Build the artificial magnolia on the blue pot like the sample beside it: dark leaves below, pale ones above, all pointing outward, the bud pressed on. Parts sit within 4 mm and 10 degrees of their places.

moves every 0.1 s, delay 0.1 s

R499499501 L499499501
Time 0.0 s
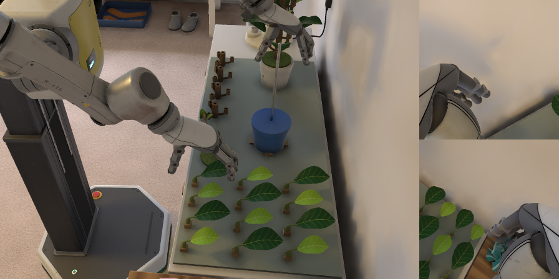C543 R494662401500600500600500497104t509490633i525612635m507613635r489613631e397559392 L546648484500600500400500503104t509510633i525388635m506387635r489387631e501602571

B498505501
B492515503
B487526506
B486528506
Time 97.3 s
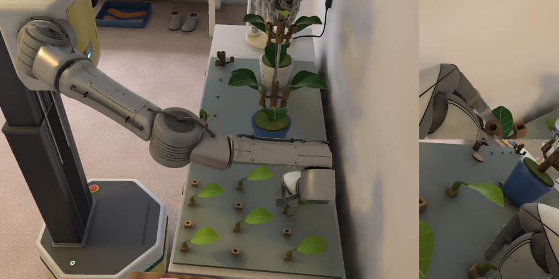C543 R552734432502600502483499598013t515530634i516572636m507547580r489543571e479651414 L547633504491589455402500519008t516468634i517436636m507452568r489453560e492610613

hold
hold
hold
R498498503 L499500503
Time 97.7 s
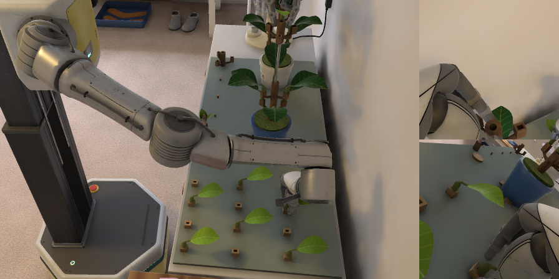C543 R552734432502600502483499598013t515530634i516572636m507547580r489543571e479651414 L547633504491589455402500519008t516468634i517436636m507452568r489453560e492610613

R497497504 L499500504
R497497504
L498499502
hold
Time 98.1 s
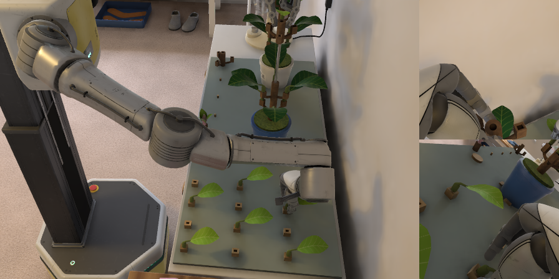C543 R552734433502600502483499598013t515530634i516572636m507547580r489543571e479651414 L547633504491589455402500519008t516468634i517436636m507452568r489453560e492610613

hold
L499499503500494500500
L499500503499488500500
L499501502499490500500
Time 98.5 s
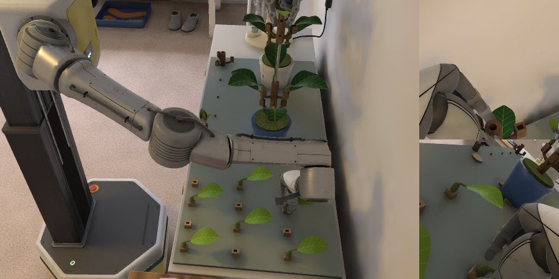C543 R552734433502600502483499598013t515530634i516572636m507547580r489543571e479651414 L547634505495589454401500511008t516468634i517436636m507452568r489453560e492610613

R498498501 L499503501
L499505501
L498508501
L498516501
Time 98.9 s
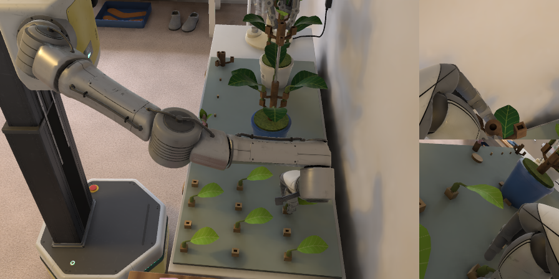C543 R552734433502600502483499598013t515530634i516572636m507547580r489543571e479651414 L547636505496589454400500507008t516468634i517436636m507452568r489453560e492611613

L499525501e502515501
L499537501e502521503
L499545502
L498548502
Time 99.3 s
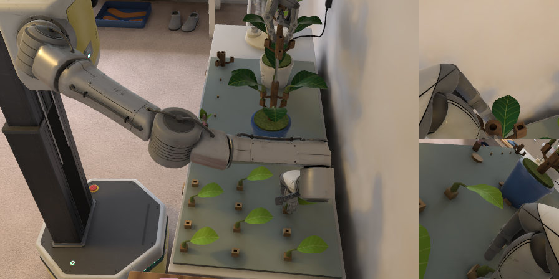C543 R552734433502600502483499598013t515530634i516572636m507547580r489543571e479651414 L548648505496589454400500507008t516468634i517436636m507452568r489453560e493616614

L498546502
L499536501
L499525501
L498512501
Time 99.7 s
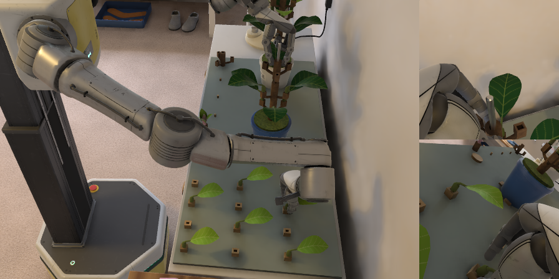C543 R552734433502600502483499598013t515530634i516572636m507547580r489543571e479651414 L548665505496589454400500508008t516468634i517436636m507452568r489453560e493629615

L498504501
hold
hold
R498501502500500499500t500503500i500496500 Lt501494499i501506498
R499503502t501504500i500495500 L499500501t500501500i500501500
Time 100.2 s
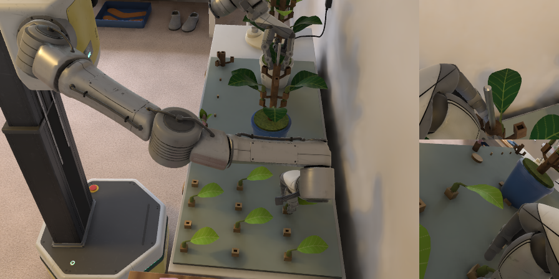C543 R552734433502600502483499598013t515530634i516572636m507547580r489543571e479651414 L547667505496589454400500507008t516468634i517436636m507452568r489453560e493631615

Ri500495500 Li500499500
Rt501504500i501494500
Ri501494500 Lt500500499i500499500
Rt501503500i501494500 Lt500501500i500499500
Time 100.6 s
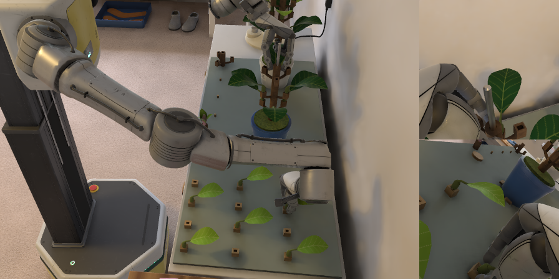C543 R552735433502600502483499598005t516535634i517565636m507547580r489543571e479652414 L547667505496589454400500507011t515469634i517434636m507452568r489453560e493631615

Rt500503500i500494500 L498499502t499505500i499495500m500500501
Rt500499500i500498499 L498497502t499508500i499490499m500500502r500502505
Rt500504499i500495498m500500499r500500499 L498491505t499508500i499489499m500501507
Rt501509497i502491496m500500496r500500497 L497484510500501500500t499504500m500501505r500501506e498487507
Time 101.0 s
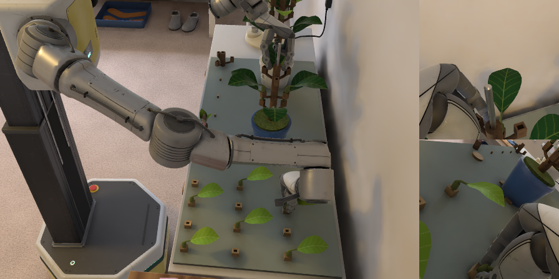C543 R552735433502600502483499598003t516535634i517561636m507547580r489543571e479652414 L547667505496589454400500507020t514476634i517427636m507452569r489455563e493631616

Rt501510497 L492480518500503500500t500501500i500497500m500501508r500501506
Rt501509497m500500497r500500497 L486481527500505500500t500499500m500500506r500501505
Rt500508498m500500497r500500497 L475487538499510500500m500500505r500501504
R498496501t500508498i501491497m500500497r500500497 L465491548498514501500t500499500
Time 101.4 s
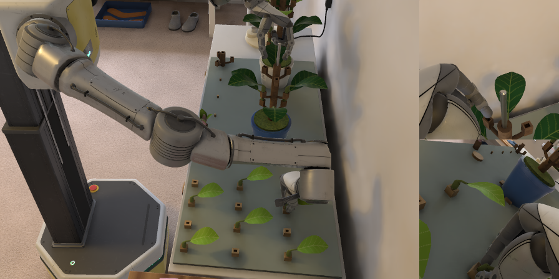C543 R552735433502600502483498598000t516537634i518560635m507547576r489543567e479651415 L543660513494589454401500513024t514478634i516421635m507453579r489456570e488625627

R497491501t500508498m500500497r500500497 L460494554498516501500
R497482501t500508498m500500497r500501497 L459495556499516501500e456484556
R498467502 L460497556499516501500
R498454504500501500500t500508498m500500497r500501497e496474486 L461498557500516501500
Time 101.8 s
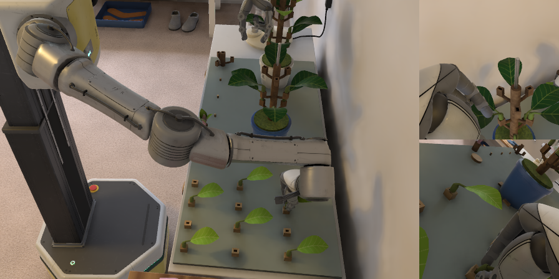C543 R552731433502600501483499598001t516537634i518560635m507548572r489544563e477648411 L528658535484588454406500533024t514477634i516422635m507453580r489456571e470620650

R498443512500505501500t500508498m500500497e493465484 L463501558500515501500
R497440521500509502500t500508498m500500497r500501498e493465485 L465505559500514501500
R497440529500510503500t500508498m500501498r500502499e495466490 L469511560501511500500
R498441533500509503500t500508498i501492498m500501498e499469496 L476517560502508500500
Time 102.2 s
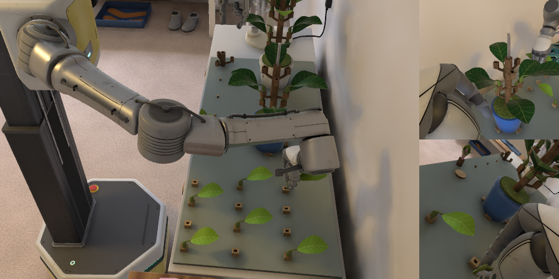C543 R552711438501600501489499599000t516537634i518560635m507548569r489545561e474636404 L514659555476587458413500550023t514477634i516422635m507453580r489456571e453615663

R500443536500507503500t500508498e504472504 L488527555503503499500
R503445538501504502500t500508497e509473511 L500536549504498498500
R505449542501500501500t500508497 L506545545505490499500
R507452546500497501500t500508498 L509548545504482499500
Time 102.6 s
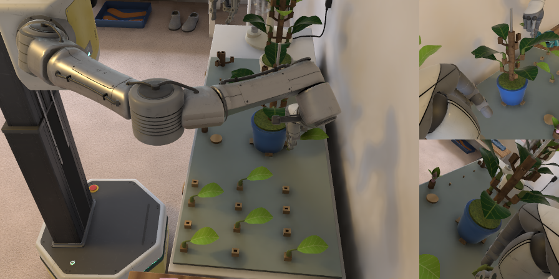C543 R552685454498600501499499600001t516538634i517560636m507549567r489546560e475621405 L509672581477590462415501552023t514477634i516422635m507453580r489456571e433613672

R508457550500492500500t500508498 L506551546503476499500
R509459552500488499500t500508498e527487544 L502551547501472499500
R509465554500484499500t500508498e529488554 L498550546500469500500
R507468555501481498500t500508498e528489559 L495549544499467500500
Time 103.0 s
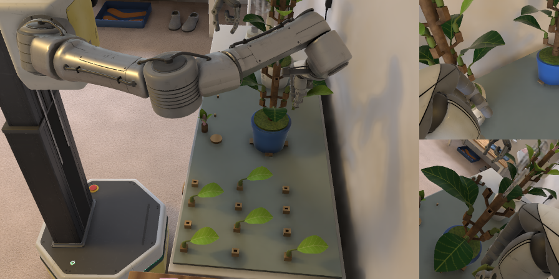C543 R556667475498600500487500599001t516538634i517560636m507549567r489546560e485614421 L512692599491591459402499520023t514477634i516421635m507453580r489456571e423619676

R503474557501476497500t500508498e525493564 L494549544498465499500
R498479558502472495500t500508498e521495565 L492549543497464498500
R493489551502472495500t500508498 L493548534497470498500
R489498539502475495500t500508498 L495545522498479499500
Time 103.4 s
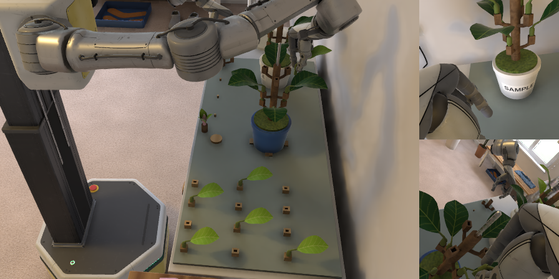C543 R558657499502600502453499588000t516538634i517560636m507549567r489546560e493612445 L511713618512590457404499472023t514477634i516421635m507453580r489456571e413633679

R491509522502483497500t500507498 L497537509499489499500
R495515509502492499500t500507498 L499527501
R497512501501498500500t500508497 L499514499
R498505499t500508497 L499505499
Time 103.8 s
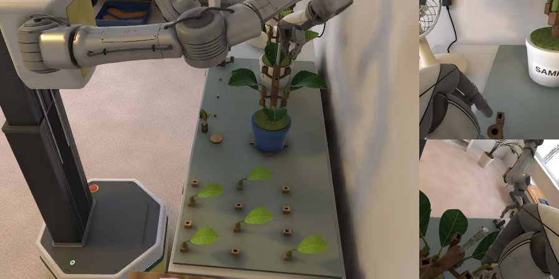C543 R555660508505600505436500577000t516538634i517560636m507549567r489546560e495614451 L511726622518589458408500460023t514477634i516422635m507453580r489456571e412644678

Rt500507498
Rt500507498i502491497
Rt500507498
Rt499508498
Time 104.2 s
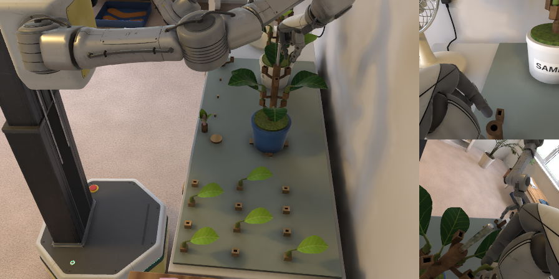C543 R555662509505600505436500576001t516538634i518560636m507549567r489546560e495615451 L511727622519589458409500460023t514477634i516422635m507453580r489456571e411646678

R498499498t500508498i501492497 L499498498
R498499496t500508498 L499498497
Rt500508498 L499498497
Rt500508497
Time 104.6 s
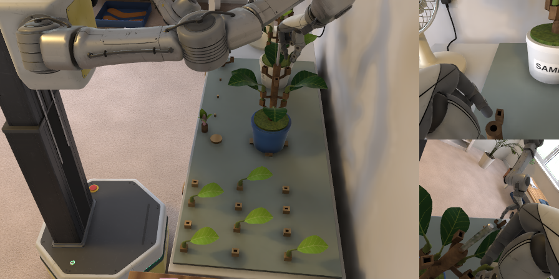C543 R555662508505600505436499577000t516538634i518560636m507549567r489546560e495615450 L511727621519589458409500460023t514477634i516422635m507453580r489456571e412646678

Rt500508497
Rt500508497
R498500499t500508498
R498501499t500508498
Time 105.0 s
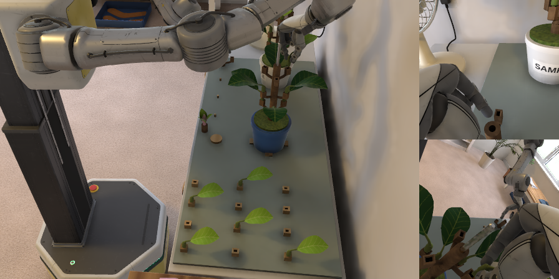C543 R555662508505600505436499577000t516538634i518560636m507549567r489546560e495615450 L511727621519589458409500460023t514477634i516422635m507453580r489456571e412646678

R498503500t500508498
R498504500t500508498
R498505500t500508498
R498505499t500508498
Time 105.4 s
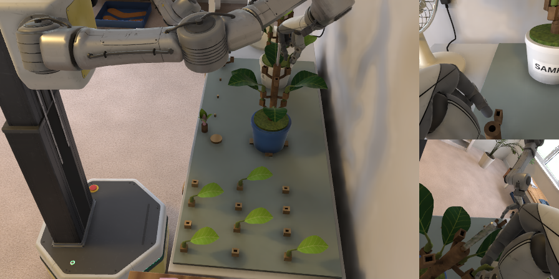C543 R555664508505600505436499577000t516538634i518560635m507549567r489546560e495616450 L511727621519589458409500460023t514477634i516422635m507453580r489456571e412646678

R498505499t500508497
R499504498t500508497
R499504499t500508498
R498503499t500508498
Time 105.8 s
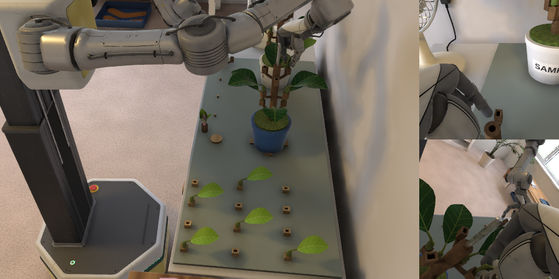C543 R556666508505600505436499577000t516538634i518560635m507549567r489546560e495618450 L511727621519589458409500460023t514477634i516422635m507453580r489456571e412646678

R498503499t500508498
R498502498t500508498
Rt500508498
Rt500508498
